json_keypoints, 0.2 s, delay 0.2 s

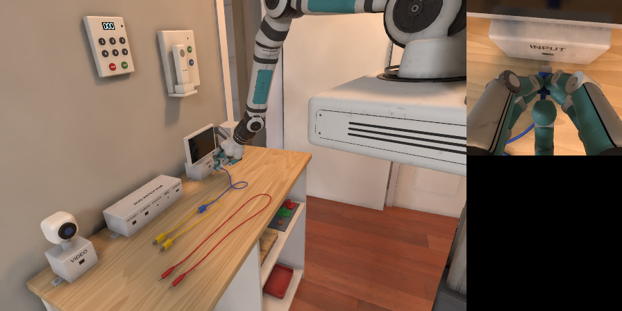R 720 -69 48, 57 26 -78, -38 -76 -53, 18, tips 0 -14 147, 13 -5 146, 10 11 148, 13 -17 94, -14 -9 150. Base. Camera -38 570 512, 67 -63 -39, -71 -70 -9
{"arm": {"points": [652.1, -99.3, 141.4, 727.6, -54.2, 57.5, 713.2, -82.9, 37.7], "thumb": [0.0, -14.2, 147.0], "index": [13.1, -4.6, 146.4], "middle": [10.4, 10.7, 148.2], "ring": [12.5, -17.2, 93.5], "little": [-13.6, -8.5, 149.9]}, "base": [0.0, 0.0, 0.000]}

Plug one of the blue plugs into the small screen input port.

{"arm": {"points": [663.8, -97.9, 141.8, 736.1, -56.8, 54.5, 727.7, -74.2, 42.4], "thumb": [0.0, -14.1, 147.0], "index": [12.7, -4.5, 146.2], "middle": [-1.6, 0.2, 139.9], "ring": [12.6, -17.3, 93.3], "little": [-0.2, -0.8, 142.1]}, "base": [-0.1, 0.2, 0.000]}
